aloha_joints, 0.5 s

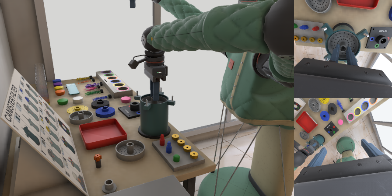R joints 127 41 -88 107 -55 105 -104, 609 -123 459, 0 0 -100, -9 -100 0, 110. L joints 125 54 -116 132 107 -79 82, 555 200 146, -1 -1 -100, 17 -99 0, 22. Torso joints 466. Base. Camera 674 1056 481, -10 -92 -37, -99 11 -1
[2.182, 0.939, -2.024, 2.308, 1.869, -1.379, 1.433, 0.20, 2.217, 0.707, -1.543, 1.861, -0.963, 1.832, -1.811, 1.00, 0.466, 0.000, 0.000, 0.000]

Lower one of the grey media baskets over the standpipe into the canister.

[2.095, 0.926, -2.100, 2.329, 1.731, -1.287, 1.471, 0.16, 2.218, 0.707, -1.542, 1.861, -0.962, 1.832, -1.811, 1.00, 0.466, 0.000, 0.000, 0.000]
